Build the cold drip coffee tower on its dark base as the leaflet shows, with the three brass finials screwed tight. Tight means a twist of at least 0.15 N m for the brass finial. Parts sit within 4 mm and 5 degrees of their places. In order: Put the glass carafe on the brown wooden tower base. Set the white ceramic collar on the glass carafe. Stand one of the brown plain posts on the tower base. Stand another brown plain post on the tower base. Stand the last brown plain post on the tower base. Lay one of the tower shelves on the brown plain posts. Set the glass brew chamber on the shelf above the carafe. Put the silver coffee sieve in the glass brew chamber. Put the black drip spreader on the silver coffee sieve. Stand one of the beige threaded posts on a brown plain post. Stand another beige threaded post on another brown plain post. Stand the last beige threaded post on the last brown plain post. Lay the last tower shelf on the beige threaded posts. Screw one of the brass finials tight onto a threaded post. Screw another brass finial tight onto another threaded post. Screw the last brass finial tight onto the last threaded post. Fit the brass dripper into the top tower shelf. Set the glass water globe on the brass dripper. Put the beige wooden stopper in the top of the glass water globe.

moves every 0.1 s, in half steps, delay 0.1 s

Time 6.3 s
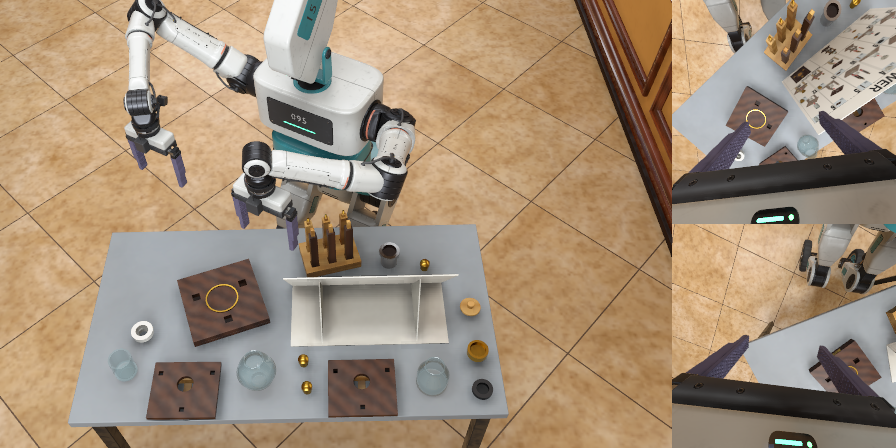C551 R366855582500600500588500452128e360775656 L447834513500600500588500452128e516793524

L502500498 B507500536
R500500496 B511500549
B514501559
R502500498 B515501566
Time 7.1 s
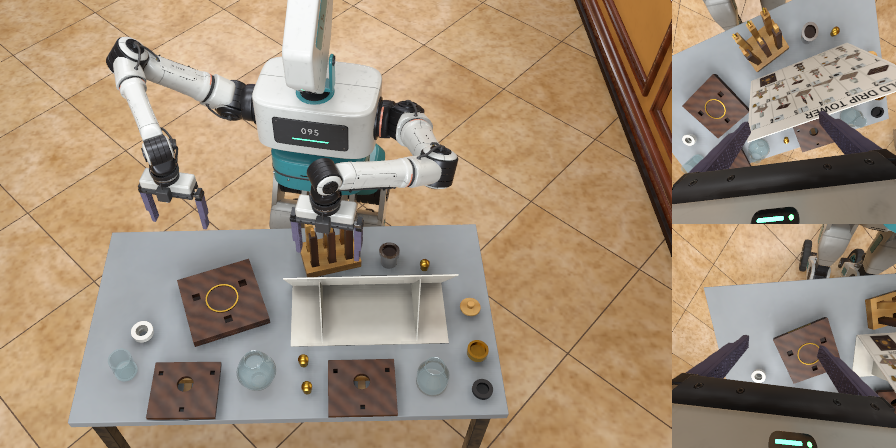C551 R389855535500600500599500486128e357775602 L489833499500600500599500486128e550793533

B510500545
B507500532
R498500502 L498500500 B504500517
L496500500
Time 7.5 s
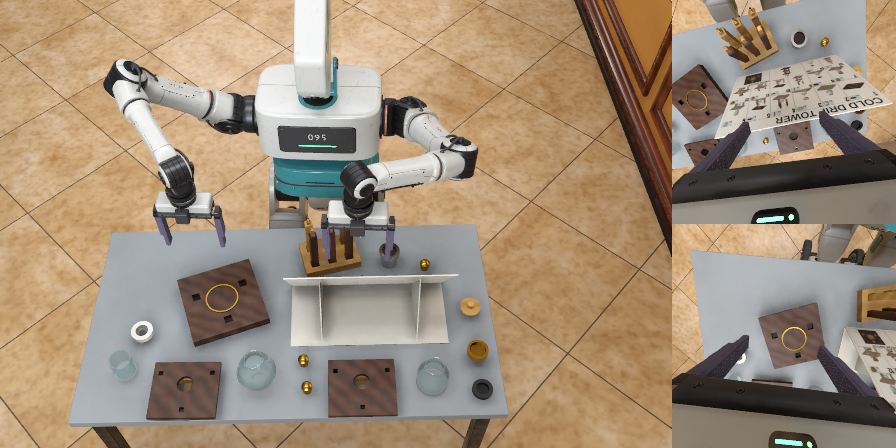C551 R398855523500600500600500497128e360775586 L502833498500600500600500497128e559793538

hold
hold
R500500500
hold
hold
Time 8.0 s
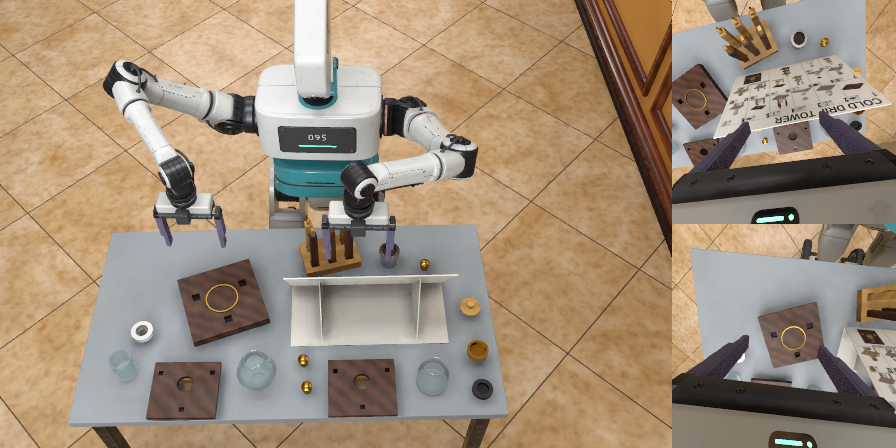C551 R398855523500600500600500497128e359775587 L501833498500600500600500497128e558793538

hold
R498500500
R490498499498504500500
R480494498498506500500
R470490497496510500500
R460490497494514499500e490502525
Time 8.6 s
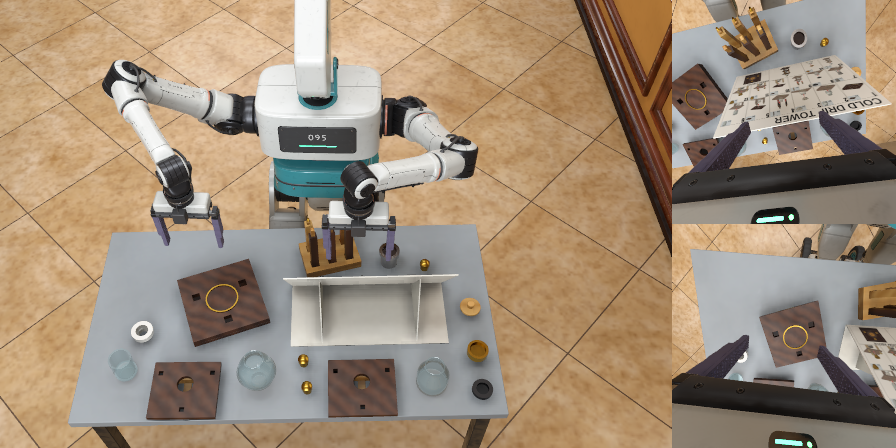C551 R395854523500600499600500493128e357777589 L501833498500600500600500497128e558793538

R452488498494516499500e489502531
R446486499494518499500e485508533
R438488501494520497500e481514538
R431490504492522497500e478520542
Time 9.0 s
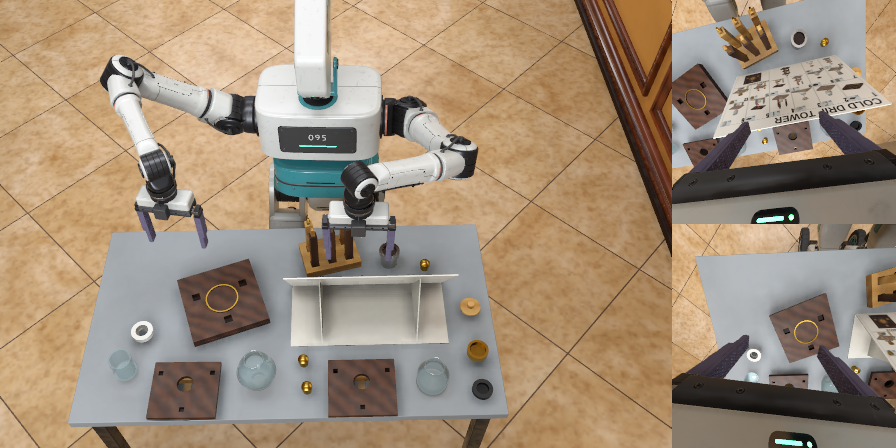C551 R383851522501600494598498480128e354779597 L501833498500600500600500497128e558793538

R429494508492524495500e476524544
R429498512495524493500e476528544
R428504516495526493500e476536542
R430512518495526492500e474544542
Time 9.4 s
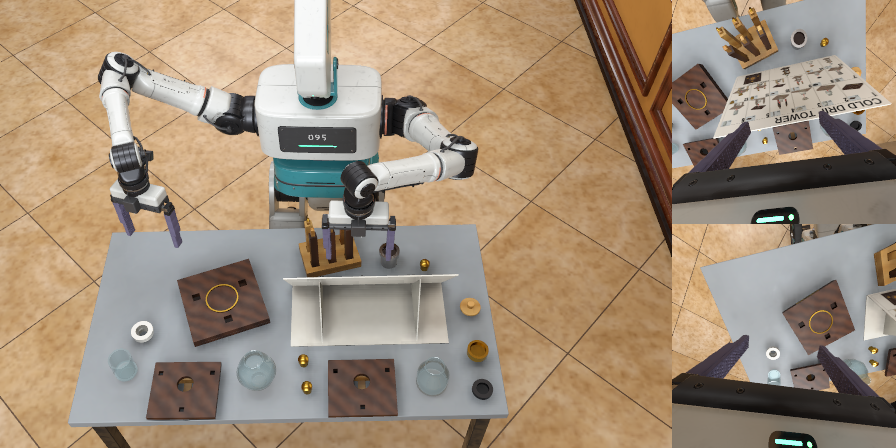C551 R367850524505599488592491463128e348786607 L501833498500600500600500497128e558793538

R436520518497524490500e475548536
R442530517497522488500
R453538514499520488500e480556526
R463544511501518486500e481560514
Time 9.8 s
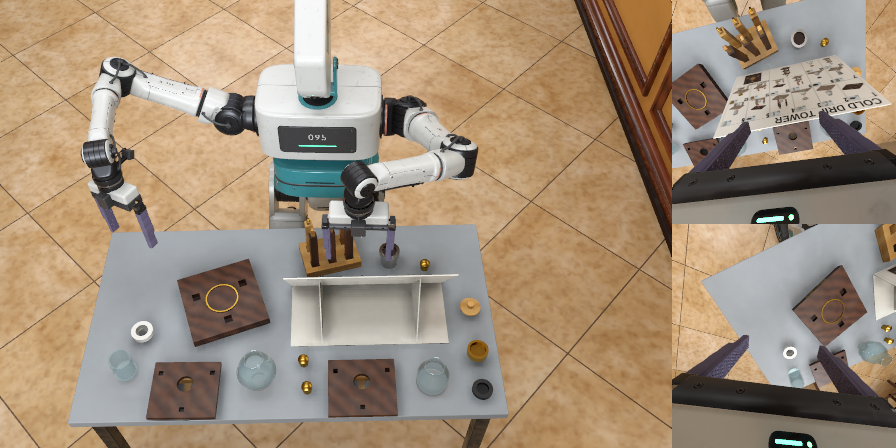C551 R354856528512598483583481447128e342798615 L501833498500600500600500497128e558793538

R473550508503516486500e482566504
R486556501503512486500e484566497
R499558494503508486500e487564487
R509556487505504488500e490560477
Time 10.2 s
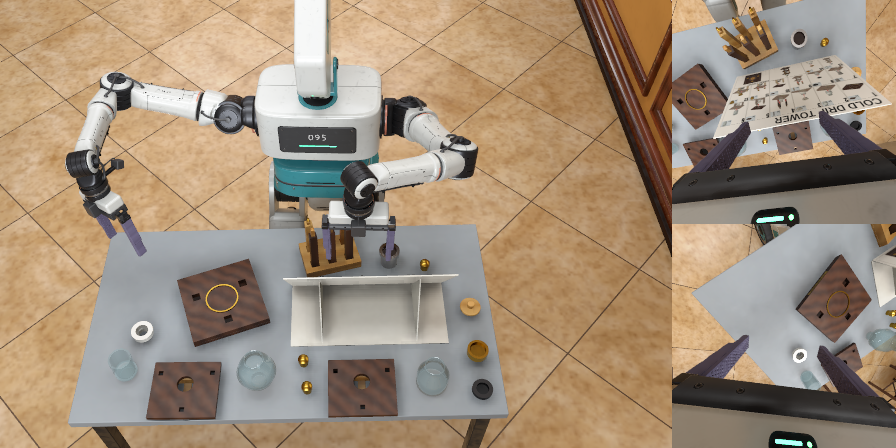C551 R349867529521596483574473438128e338813615 L501833498500600500600500497128e558793538

R518554479507500491500e491558465
R524550474507498493500
R531544469507496495500e500546454 Le498500500
R535538465506492497500e501538448
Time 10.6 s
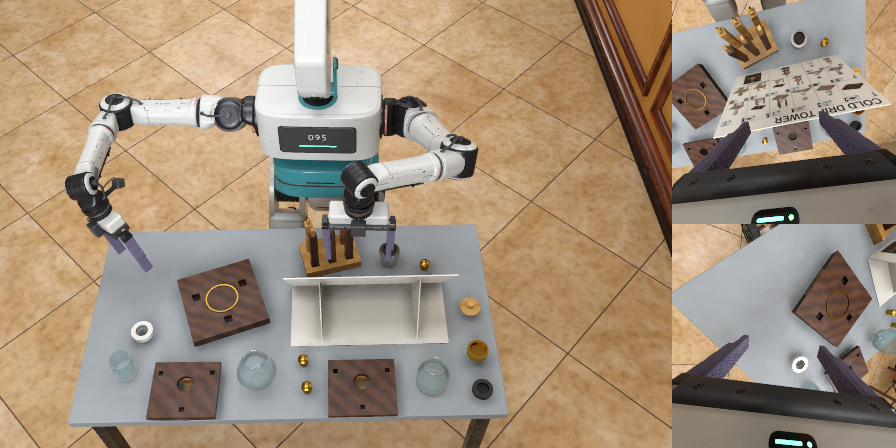C551 R354879524529595488572470437128e338825606 L501833498500600500600500497128e558793538

R536526459506490501500e505526442
R533522463506490505500e507512442
R531514463503490508500e511508445
R529508462503490510500e511500445
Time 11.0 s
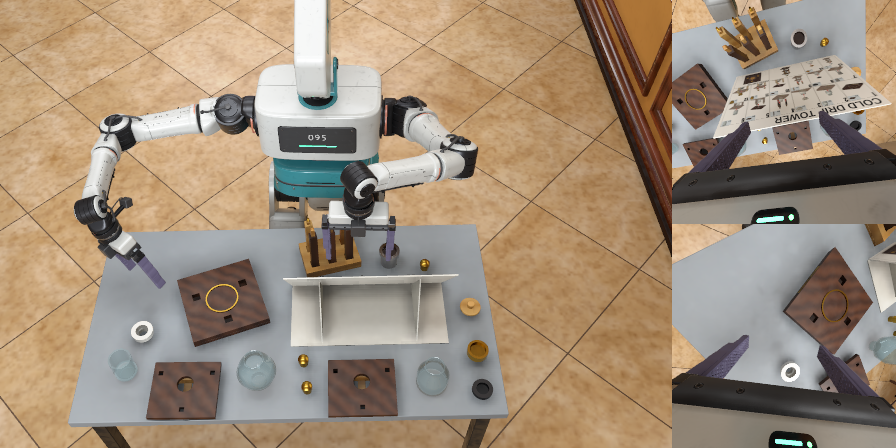C551 R360885517529596494576473441128e339828596 L501833498500600500600500497128e558793538

R525504464505490512500e515494445
R517494465503490514500e515488449
R515492469501490514500e514482457
R509488471501492514500e513480461
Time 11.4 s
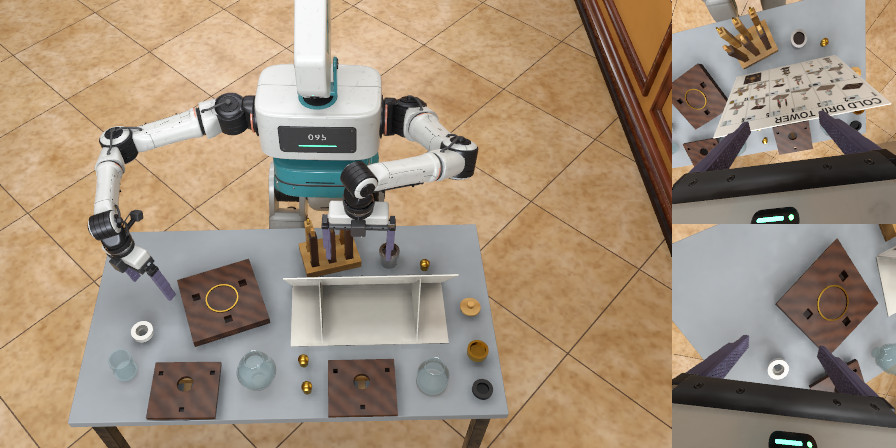C551 R366885508519598499583484447128e343826581 L501833498500600500600500497128e558793538

R506484472501494514500e513478463
R502484476501496514500e515478471 Le498498500
R500484480499496514500e512478477
R497484484499496512500e510484483
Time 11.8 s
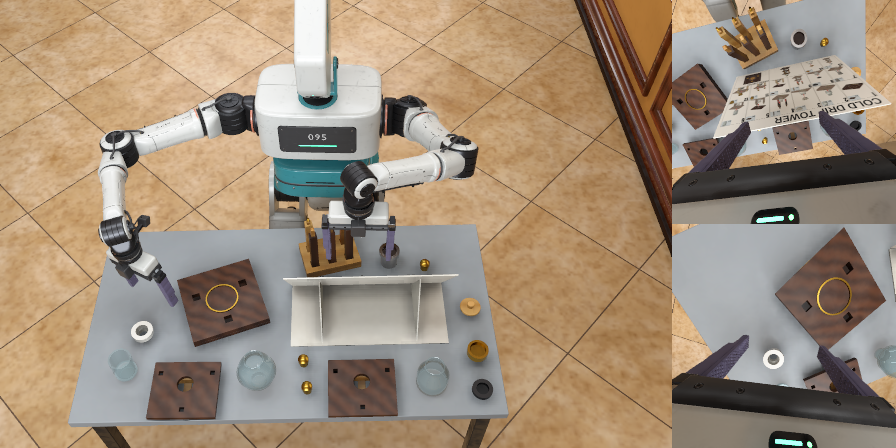C551 R367882502508600500587493451128e346821574 L501834498500600500600500497128e558793538

R497486486499498510500e510484483
R497490490499498508500e507486489
R499492494499498506500e505492492
Re502494496
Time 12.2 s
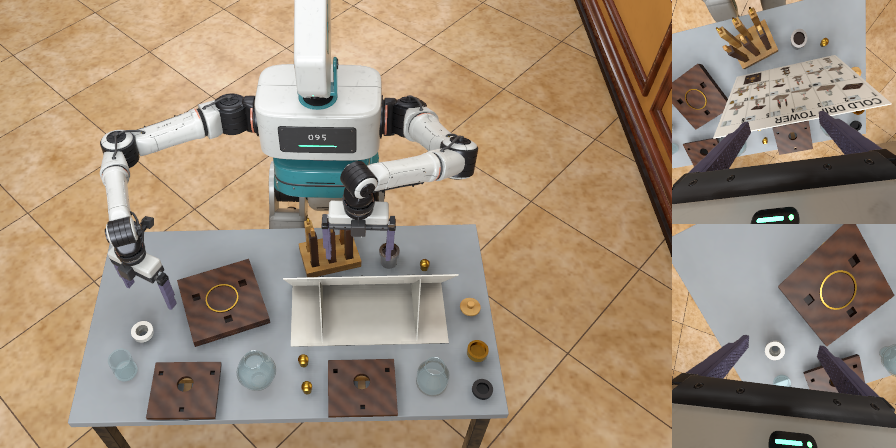C551 R367879499501600500588499453128e348819571 L501834498500600500600500497128e558793538

R500498498
hold
hold
L497488516502496500476e501484508
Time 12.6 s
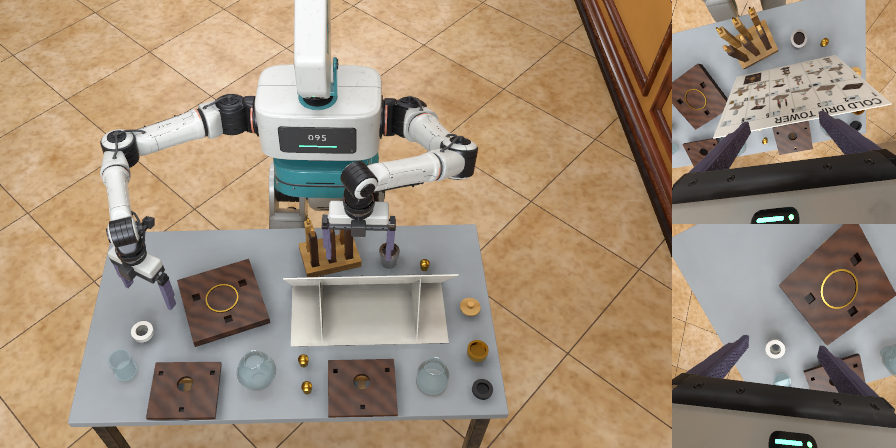C551 R367878499500600500588500453128e348818571 L501833498500600500600500497128e558793538

R500502502 L493474538504490500500e504466518
L489458561506482501500e505446531
L487446577510474501500e504432545
L486440587512468501500e503428553
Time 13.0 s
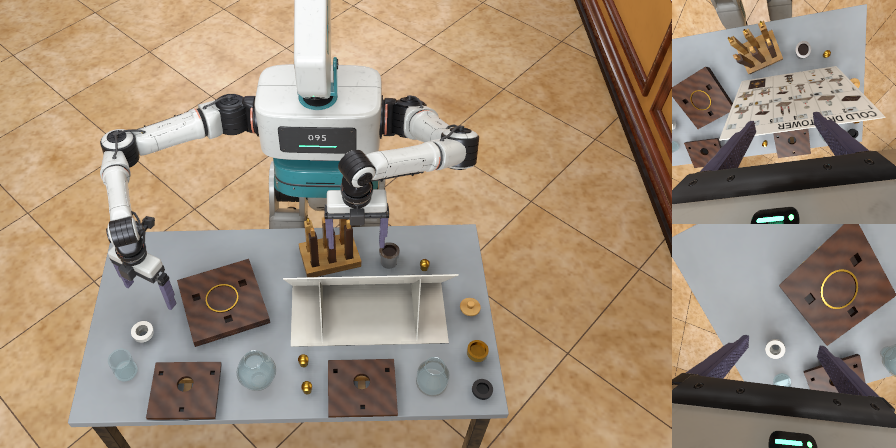C551 R367878499500600500588500453128e348818572 L499826508500600504600500507104e559781545

L488438591512466503500e506444547
L490438591514466503500e513460539
L494440590514468503500e515470535
L501446584512470505500e521476536
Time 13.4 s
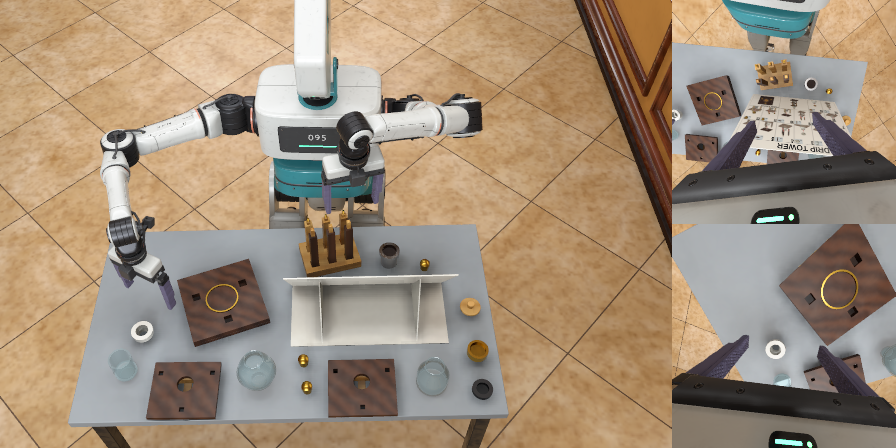C551 R367878499500600500588500453128e348818572 L497813528496599512594500533104e562771555

R500500500 L507454577512472505500e529482537
L521466560510478505500
L533480541508482505500
L543500516508482505500
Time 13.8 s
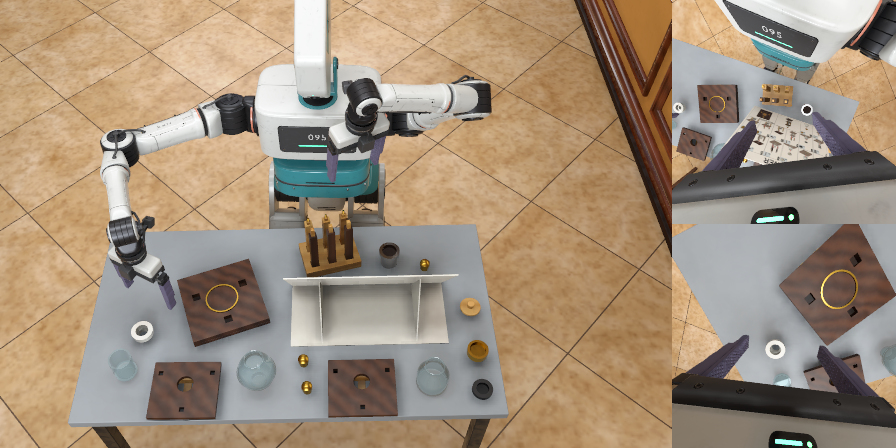C551 R367878499500600500588500453128e348818571 L500804543490598517586501551104e570769562

L553516493508480503500
L561526467510476505500
L565530447509472507500e548536506
L562530433509470507500e538534503
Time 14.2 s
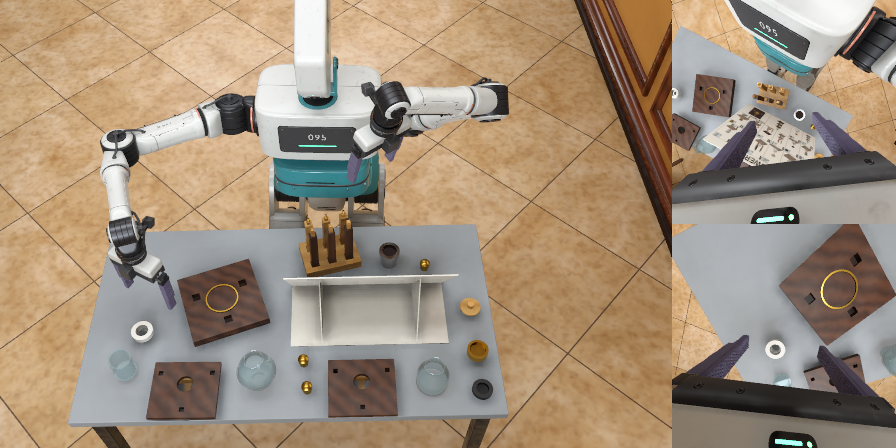C551 R367878499500600500588500453128e348818572 L512808539482596520576500565104e581776564

L555528421507468507500e525532494
L550526412507466509500e515528487
L546524408507466509500
L542522405505468508500
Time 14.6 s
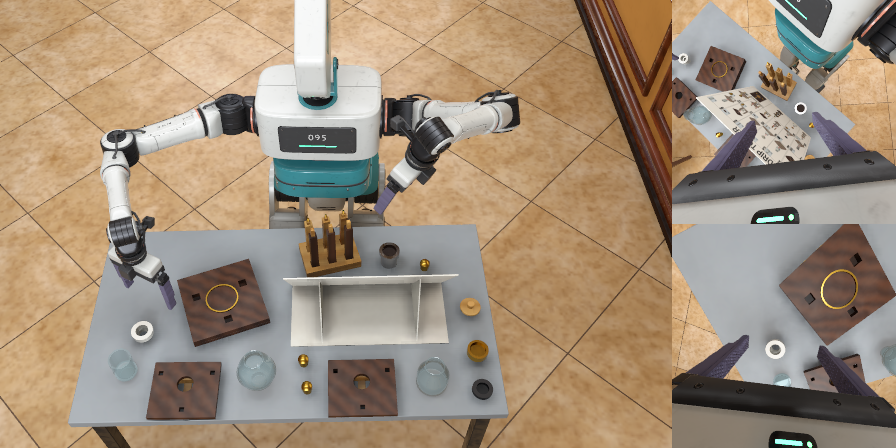C551 R367878499500600500588500453128e348818572 L524814521470593521557500582104e585783561

L537522401503468508500
L533522400503466510500
L531522402503466510500e477514468
L528526406501468510500e475514468
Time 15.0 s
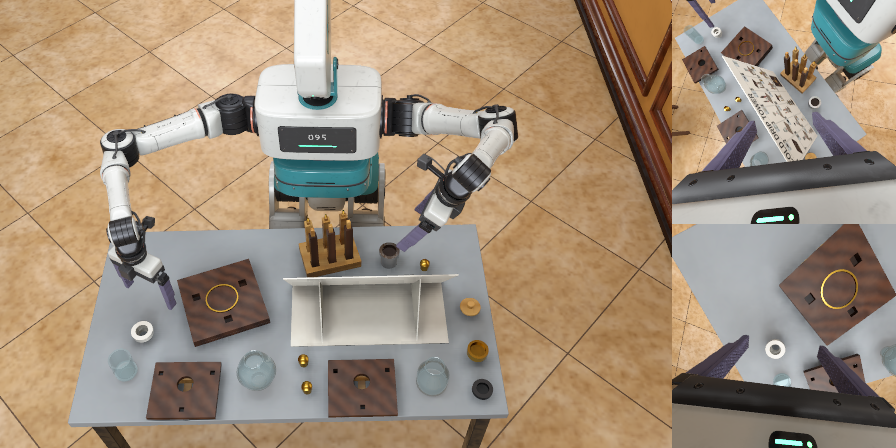C551 R367878499500600500588500453128e348818572 L532818503460590517537499593104e583787556

L524534412499470510500e479520468
L523544416499470510500
L521552418499470510500
L519562423499470510500
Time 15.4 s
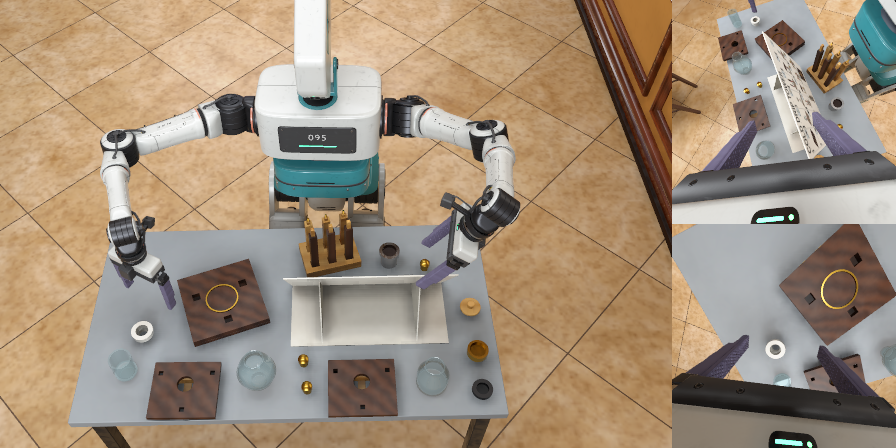C551 R367878499500600500588500453128e348818572 L539827481448585507512499599104e577794547

L516570431499470510500
L515578439497468510500
L515584443497466512500
L513590449497466512500
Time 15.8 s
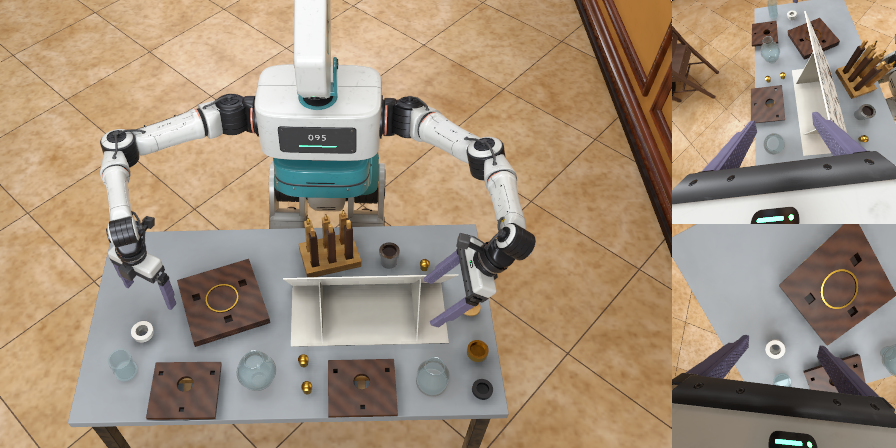C551 R367878499500600500588500453128e348818572 L542842468442582495491499600104e578801545

L508594455495468512500
L505596462495468512500
L507598468495466512500
L504592474493470509500
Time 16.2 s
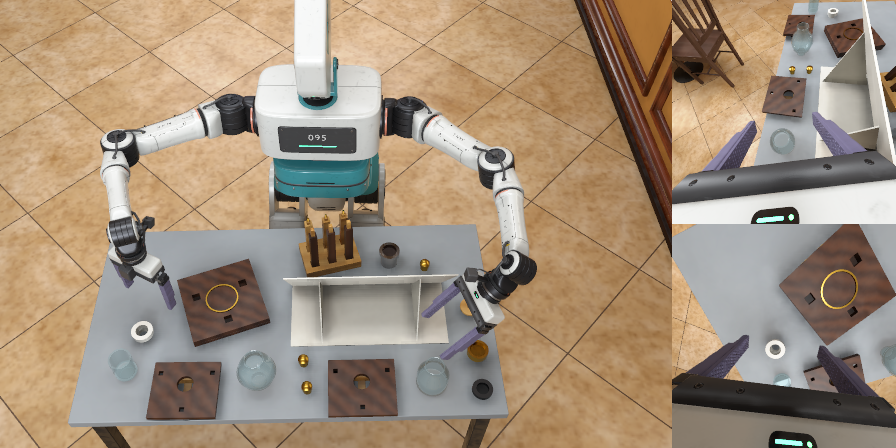C551 R367878499500600500588500453128e348818572 L545866457439575476463499593104e588815549

L502582480493476507500
L499560486495482506500
L501538492498490504500
L500518498500496502500
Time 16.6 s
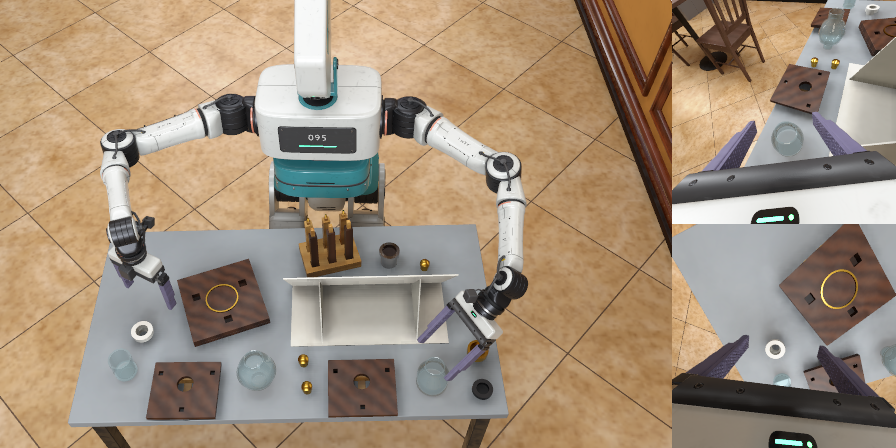C551 R367878499500600500588500453128e348818572 L546881453440571464449500586104e591821552

hold
hold
hold
L500516500
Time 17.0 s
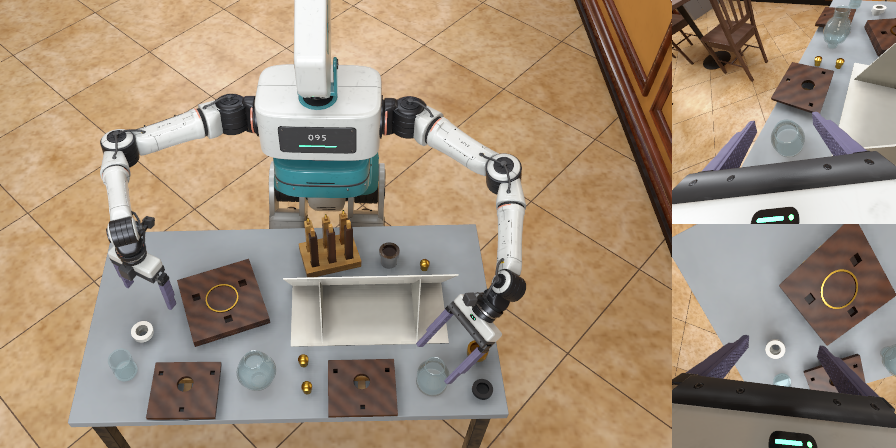C551 R367878499500600500588500453128e348818572 L546883453440571463448500585104e592822552

L502536502
L500556502e496522498
L500570500e491528493
L500574500e487532489
